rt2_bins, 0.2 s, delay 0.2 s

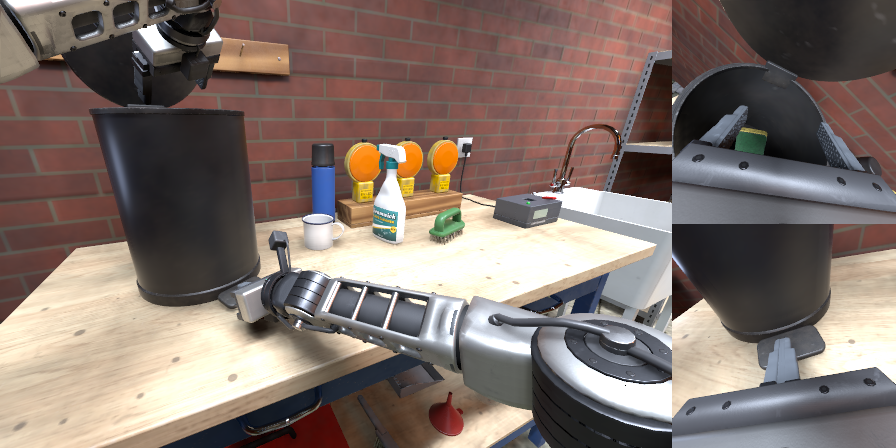R 493 354 29, 37 86 -35, 92 -40 0, 0. L 540 496 384, 42 74 -53, 91 -30 30, 95. Camera 126 32 326, 88 33 -34, 35 -94 0

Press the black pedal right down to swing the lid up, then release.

0 128 128 128 128 128 128 255 126 124 130 128 128 128 34
